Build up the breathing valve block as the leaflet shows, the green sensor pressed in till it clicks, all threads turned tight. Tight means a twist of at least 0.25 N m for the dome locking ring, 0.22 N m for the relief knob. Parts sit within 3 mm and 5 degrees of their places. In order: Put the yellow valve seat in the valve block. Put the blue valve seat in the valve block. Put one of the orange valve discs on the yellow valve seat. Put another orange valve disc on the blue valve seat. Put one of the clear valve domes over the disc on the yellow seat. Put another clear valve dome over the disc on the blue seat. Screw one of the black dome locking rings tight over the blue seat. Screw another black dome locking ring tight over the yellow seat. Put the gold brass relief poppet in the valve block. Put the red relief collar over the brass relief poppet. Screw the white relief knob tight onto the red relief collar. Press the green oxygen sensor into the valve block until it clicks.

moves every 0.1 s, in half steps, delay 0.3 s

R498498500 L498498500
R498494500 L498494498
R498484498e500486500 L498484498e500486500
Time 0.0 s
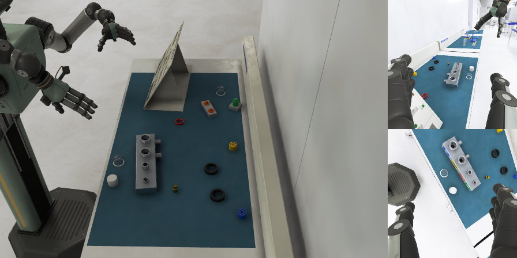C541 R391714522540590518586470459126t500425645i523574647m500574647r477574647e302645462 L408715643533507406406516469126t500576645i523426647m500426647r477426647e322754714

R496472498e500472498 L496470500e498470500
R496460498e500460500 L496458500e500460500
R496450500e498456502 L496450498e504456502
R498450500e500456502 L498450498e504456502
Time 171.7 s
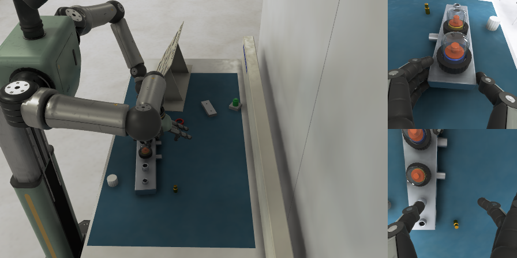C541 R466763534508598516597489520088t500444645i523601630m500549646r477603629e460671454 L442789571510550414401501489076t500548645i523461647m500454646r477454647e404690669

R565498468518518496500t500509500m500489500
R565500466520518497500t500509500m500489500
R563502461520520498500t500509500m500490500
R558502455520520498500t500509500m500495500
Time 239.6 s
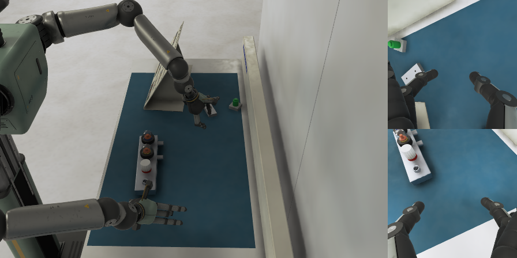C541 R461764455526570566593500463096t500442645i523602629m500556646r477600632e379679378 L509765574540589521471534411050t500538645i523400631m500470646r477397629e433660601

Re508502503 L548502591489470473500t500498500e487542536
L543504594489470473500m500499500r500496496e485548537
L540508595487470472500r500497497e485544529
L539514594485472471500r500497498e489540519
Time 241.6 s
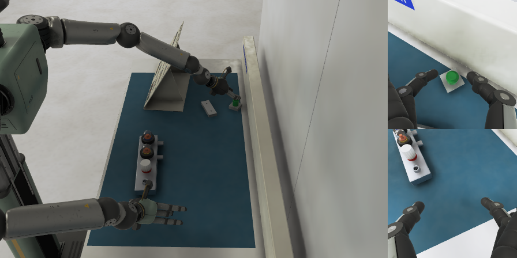C541 R461764455527570566593500463096t500442645i523602629m500556646r477600632e379679378 L541776631567566535547500412048t500534645i523398629m500468646r477398629e428689610

R497498501 L493520495
L488506498
L490496505
L490498505
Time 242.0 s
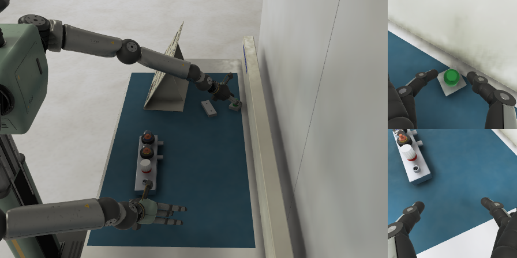C541 R461764455526570566593500463096t500442645i523602629m500556646r477600632e379679378 L543785632566566535547500412048t500534645i523398629m500468646r477398629e428702595

hold
hold
hold
R497502501 L492498499
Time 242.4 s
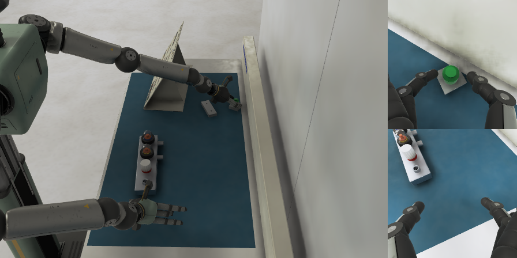C541 R461764455527570566593500463096t500442645i523602629m500556646r477600632e379679378 L543787631567566535547500412048t500534645i523398629m500468646r477398629e427705592

R497506501 L491502501
R497506501 L491502501
hold
hold
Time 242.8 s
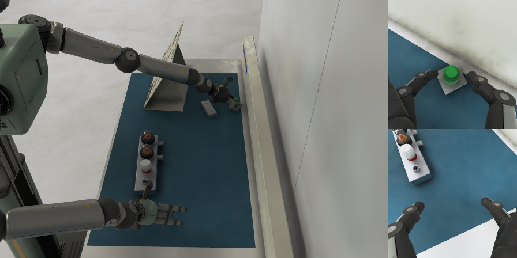C541 R461765455526570566593500463096t500442645i523602629m500556646r477600632e379679378 L543787631567566536547500412048t500534645i523398629m500468646r477398629e427705592

hold
Lt500496500m500504500
Lt500493500m500507500
Lt500490500m500510500
Lt500489500m500511500
Lt500498500m500503500
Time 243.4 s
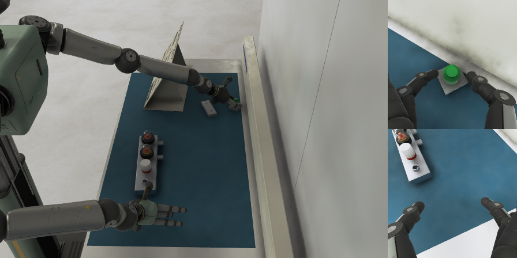C541 R461766455526570566593500463096t500442645i523602629m500556646r477600632e379680378 L543788632567566536547500412045t500532645i523398629m500470646r477398629e427706592

Lt500495499i500503503m500508498r500503503
Lt500492498i500506505m500512496r500506505
Lt500491498i500506505m500513496r500506505
L494488500t500491497i500506505r500506505e505484523
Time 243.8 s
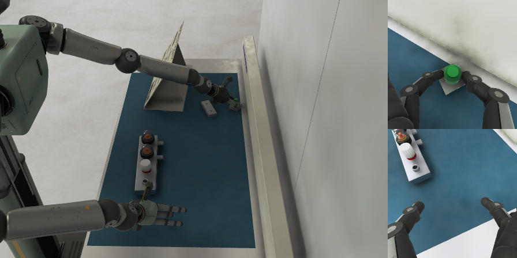C541 R461766455526570566593500463096t500442645i523602629m500556646r477600632e379680378 L543788632567566536547500412028t500524645i523398629m500479647r477398629e427706592

L494478500i500506505m500512496r500506505e506460555
L492462499498500499500i500507505r500507505
L488452498496498501500t500492498
L481446487482490498500
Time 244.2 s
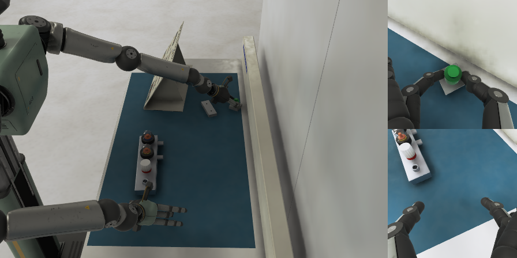C541 R461766455526570566593500463096t500442645i523602629m500556646r477600632e379680378 L543786631567565536547500412024t500522644i523405636m500481646r477405636e428702598

L473448474464478494500i500504503r500504503
L462454459450466493500i500505503r500505503
L451458440437456492500i500503502r500503502
L443464429430448494500i500500499r500501500
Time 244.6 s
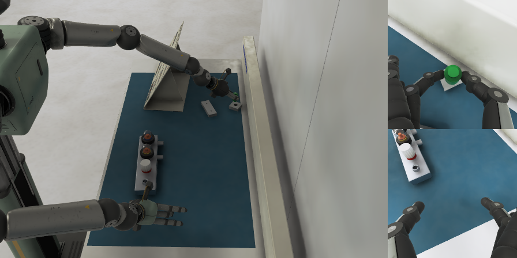C541 R461765455526570566593500463096t500442645i523602629m500556646r477600632e379680378 L540777630566568533552491415024t500522645i523411640m500481646r477411640e427691611

L436476424429444496500i500501500r500501500
L435486421430442499500
L435492420431440503500i500505503r500503502
L435498420432440507500r500504502
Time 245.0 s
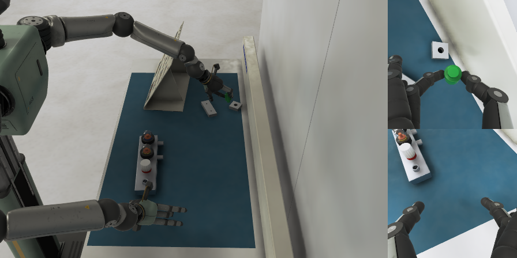C541 R461765455526570566593500463096t500442645i523602629m500556646r477600632e379680378 L530768616561577521574454451024t500522645i523414642m500481646r477415642e421684625

L433502419433438510500
L433504421436436513500
L433502421437434516500
L433502419438434518500r500502501
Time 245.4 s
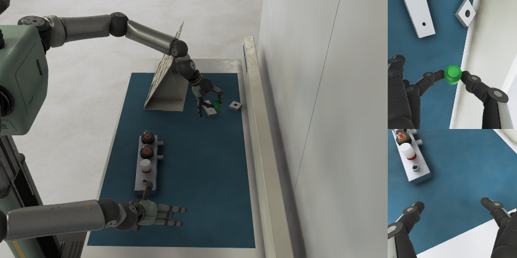C541 R461766455526570566593500463096t500442645i523602629m500556646r477600632e379680378 L516766599554584505583446513024t500522645i523418644m500481646r477418644e415687632

L433502419439436521500
L433502421442434526500
L436500424445434529500
L436500422446434534500
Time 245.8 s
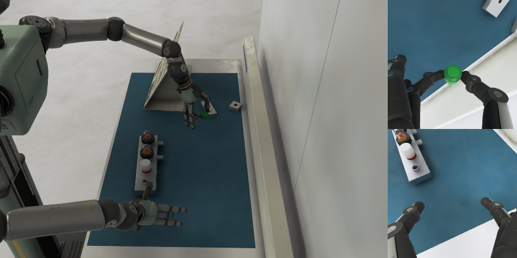C541 R461765455526570566593500463096t500442645i523602629m500556646r477600632e379680378 L502766582545588488567475570024t500522645i523419644m500481646r477420644e411694634

L435500421447434536500
L435500421450434539500
L436500424454436541500
L436500422455436543500e489532490
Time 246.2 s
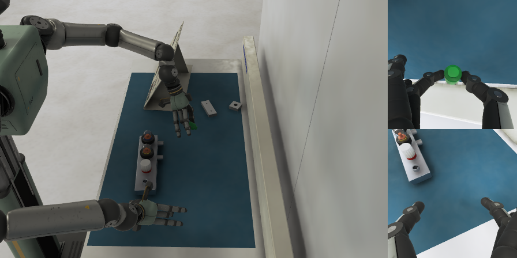C541 R461766455526570566593500463096t500442645i523602629m500556646r477600632e379680378 L489767564536589470524522595024t500522645i523419644m500481646r477421645e407701634

L435500421455436548500
L435500421457438550500
L436502424460440554500
L436504424462440559500
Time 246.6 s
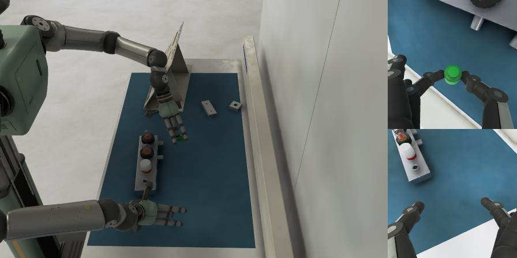C541 R461765455526570566593500463096t500442645i523602629m500556646r477600632e379680379 L475767547526585454468552579024t500522645i523419644m500481646r477421645e404708632

L436506424464442559500
L437510427467446558500
L441512432469452557500
L451512442476460551500
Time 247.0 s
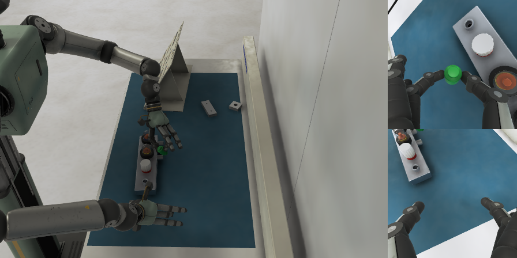C541 R461765455526570566593500463096t500442645i523602629m500556646r477600632e379680379 L461768530516578439420546537024t500522645i523419644m500481646r477421645e401718628

L461512454481470542500
L473510469485478531500
L483508483491486520500
L489504494497494509500
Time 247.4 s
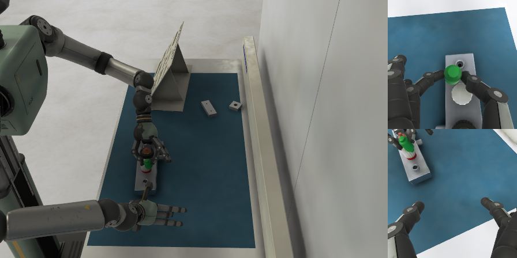C541 R461765455526570566593500463096t500442645i523602629m500556646r477600632e379680379 L449770515509569428401513500024t500522645i523419644m500481646r477421645e395728623

L494500498
hold
hold
L497500501
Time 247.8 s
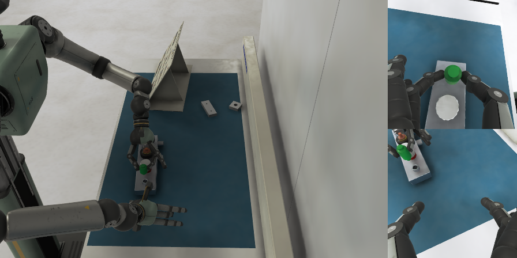C541 R461766455526570566593500463096t500442645i523602629m500556646r477600632e379680379 L447772511507566425400500491024t500522645i523419644m500481646r477421645e392732620

L501506492t500485495i500498498m500521492r500498499
L502512482t500477490m500533484
L502512482t500475488i500500499m500536481r500499499
L503510486t500474488i500502501m500536481r500501500
L501508492i500503502
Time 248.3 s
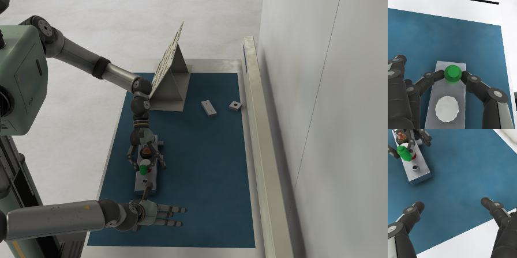C541 R461765455526570566593500463096t500442645i523602629m500556646r477600632e379680379 L447773510507566425400500491023t500522645i523419644m500481646r477421645e392732619

L498508499t500475489r500502501
L497514503i500502501
L497518503
L497514501
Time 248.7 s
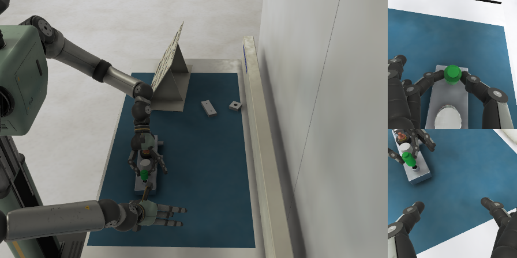C541 R461766455526570566593500463096t500442645i523602629m500556646r477600632e379680379 L448775507507566425400500491022t500521644i523420644m500481646r477421644e393734616

L497508501
hold
hold
hold
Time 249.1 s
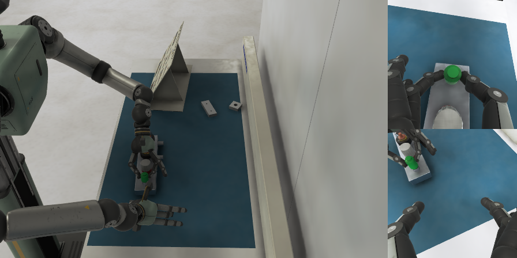C541 R461766455527570566593500463096t500442645i523602629m500556646r477600632e379680379 L448779507507566425400500491022t500520644i523422645m500481646r477422645e392735616

Lt500467482m500547468
Lt500465480m500550465
L497502501m500550464
L497506501
L497510503
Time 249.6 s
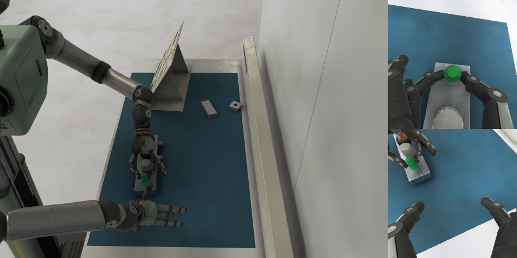C541 R461766455526570566593500463096t500442645i523602629m500556646r477600632e379680379 L448779507507566425400500491021t500520644i523422645m500481646r477422645e392735615

L499514504
L499520504
L499524504
L499528504
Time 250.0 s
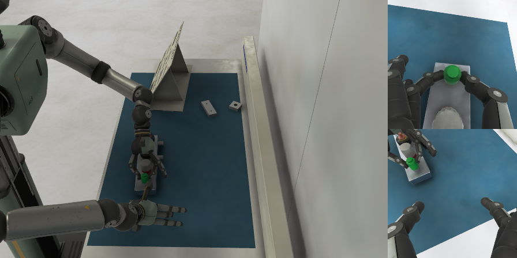C541 R461765455527570566593500463096t500442645i523602629m500556646r477600632e379680379 L447780507507565425400501491021t500520644i523422645m500481646r477422645e392735615

L497532503
hold
hold
L499526504
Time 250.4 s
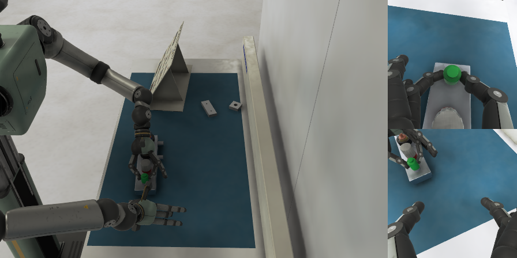C541 R461765455527570566593500463096t500442645i523602629m500556646r477600632e379680379 L448780506507565424400501491021t500519643i523422645m500481645r477422645e392735615

L499518504
L499510504
L499504504
L499502504
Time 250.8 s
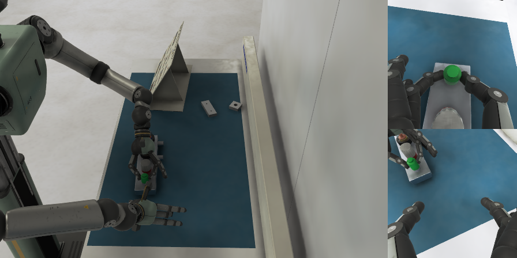C541 R461766455527570566593500463096t500442645i523602629m500556646r477600632e380680379 L448780506507564424400501491021t500520643i523422645m500481645r477422645e392735615

hold
hold
L499500504t500470484i500502500m500545471r500501500
L499498504t500475489i500503501m500539479r500503501
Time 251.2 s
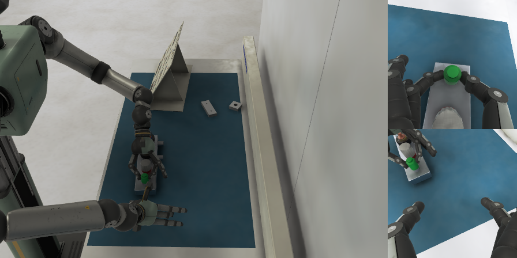C541 R461766455526570566593500463096t500442645i523602629m500556646r477600632e379680379 L448780506507565425400501491021t500520643i523422645m500481645r477422645e392735615

L499494504t500481492i500504502m500531485r500504502
L499490504t500486495i500504502m500523491r500504502
L497486503t500491498i500501501m500515495r500501501
L497482503t500493498i500499499m500512496r500499499
Lt500494498i500497499m500511496r500497499
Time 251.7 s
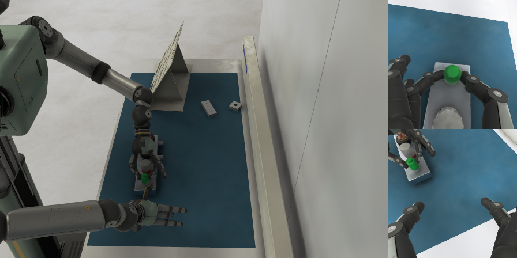C541 R461766455526570566593500463096t500442645i523602629m500556646r477600632e379680379 L448780507507566425400500491022t500520644i523425646m500481646r477425646e392735615

Lt500494498i500497498m500509497r500497498
Lt500495498i500495498m500508497r500495498
Lt500496499i500494497m500507498r500494497
Lt500497499i500496498m500505498r500496498
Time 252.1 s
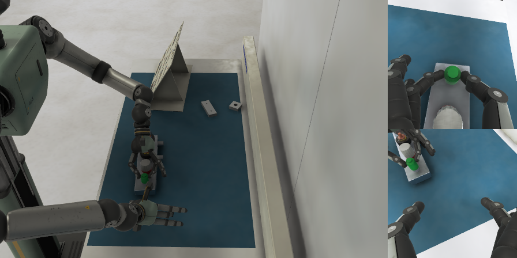C541 R461765455526570566593500463096t500442645i523602629m500556646r477600632e379680378 L447778507507566425400500491024t500522645i523425646m500480647r477424646e392735616

Lt500499500i500501500m500502500r500501500
L497494501t500500499i500504502m500499500r500504502
Lt500501500
Lm500499500
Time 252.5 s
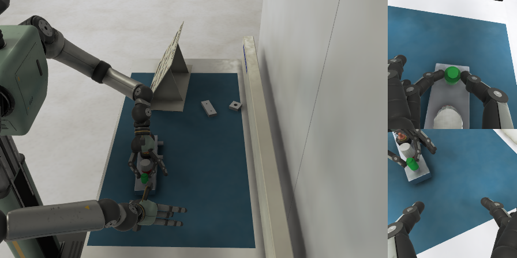C541 R461765455526570566593500463096t500442645i523602629m500556646r477600632e379680379 L447778507507566425400500491025t500522645i523420644m500480647r477419644e392734616

Lt500501500
L499500504t500503500m500497500
L499488504t500507500i500492496m500494500r500492496
L497474503t500508500i500484492m500492500r500486492
L497456503t500506500i500483490r500484491
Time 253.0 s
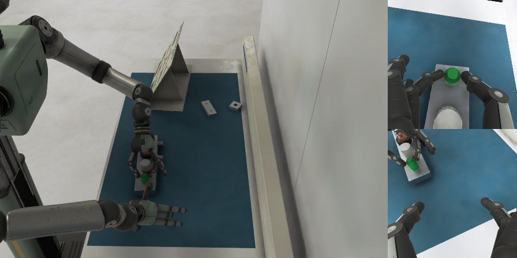C541 R461766455526570566593500463096t500442645i523602629m500556646r477600632e379680379 L448777507507566425400500491028t500524645i523423646m500478647r477423646e393734616

L499436502t500503500i500487491r500484490e525478507
L499416502504500501500r500488492
L498406506508500501500i500494495r500492493
L500410513508500501500e549454507
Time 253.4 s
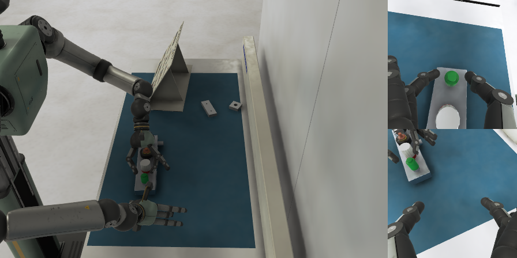C541 R461766455526570566593500463096t500442645i523602629m500556646r477600632e379680379 L447770507507566425400500491043t500531645i523407637m500470647r477409638e394733616

L497428520506500500500i500494495r500496496e542444519
L496464524504500501500i500495496r500498498e522460523
L496498524502500501500
Li500495496
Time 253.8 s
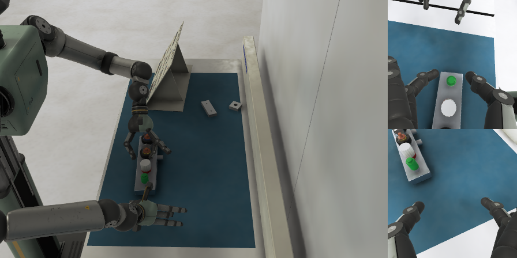C541 R461766455526570566593500463096t500442645i523602629m500556646r477600632e379680379 L448751508507569428400500491044t500531645i523406636m500470647r477402633e403725618

L498504506r500495496
Li500496497
Li500496496r500494494
L497498501r500497497
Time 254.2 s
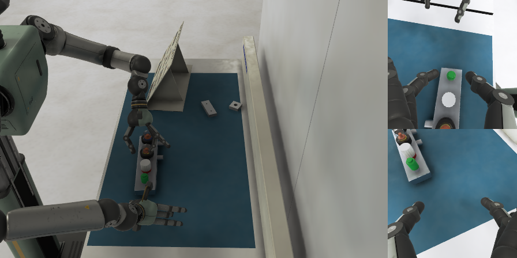C541 R461765455527570566593500463096t500442645i523602629m500556646r477600632e379680378 L447750512507570429400500491044t500531645i523403634m500470647r477403634e405720622

Li500497497r500497497
hold
hold
hold
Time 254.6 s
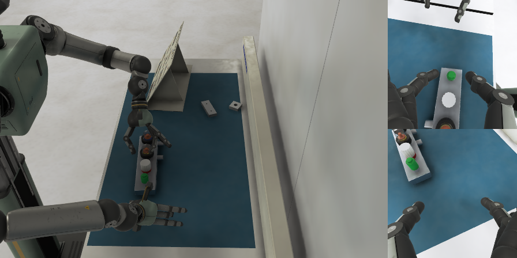C541 R461766455527570566593500463096t500442645i523602629m500556646r477600632e379680379 L447750512507570429400500491044t500531645i523399630m500470647r477400632e404720622

hold
hold
hold
hold
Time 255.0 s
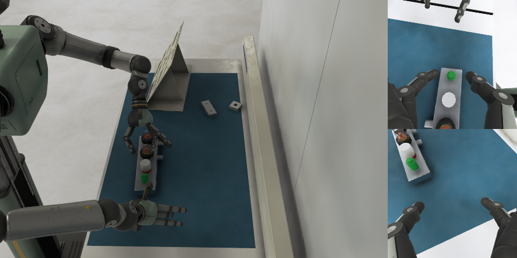C541 R461766455526570566593500463096t500442645i523602629m500556646r477600632e379680379 L447750512507570429400500491044t500531645i523398629m500470647r477399631e404720622

hold
hold
hold
hold
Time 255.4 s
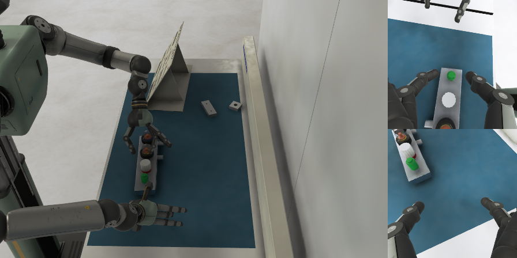C541 R461766455526570566593500463096t500442645i523602629m500556646r477600632e379680379 L447750512507570429400500491044t500531645i523398629m500470647r477399631e404720622

done
